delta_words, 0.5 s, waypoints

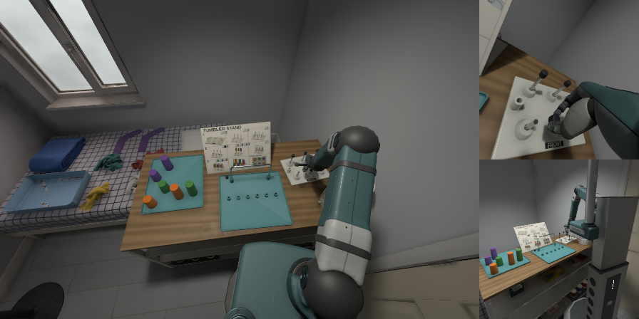R 388 854 586, 0 100 1, 35 -1 94, 5, tips 15 32 124, 15 60 125, 6 44 65. Base. Camera 959, 0 79 61, 100 0 0

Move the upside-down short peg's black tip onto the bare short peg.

R left 28 down 8 near 7 ccw 2 close 5t501507498i501492497m500500497 B500500500
